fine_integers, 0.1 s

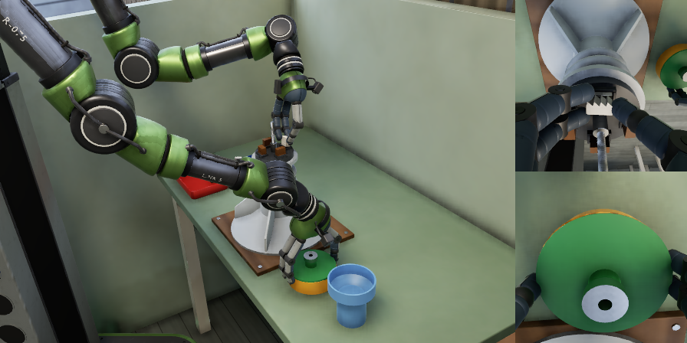R 570 -36 44, 0 0 -100, -85 -53 0, 100, tips 0 -57 145, 12 60 147, -12 60 147. L 521 184 254, -14 -16 -98, 48 -87 8, 15, tips 0 17 145, 12 -14 146, -12 -16 146. Base. Camera 580 -921 759, -11 87 -47, 99 8 -8
57039,-3604,4365,27454,-15266,43,9965,0,-5716,14533,1151,5960,14675,-1152,5957,14677,52060,18406,25403,29142,7330,-2701,1526,0,1698,14543,1151,-1431,14607,-1152,-1643,14589,0,0,0

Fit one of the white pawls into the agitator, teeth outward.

57050,-3624,4403,27455,-15266,41,8458,0,-3852,14581,1152,4356,14795,-1152,4440,14787,51864,18093,25102,30195,7646,-1343,26,0,1425,14471,1152,-1433,14598,-1152,-1267,14454,11,1,3
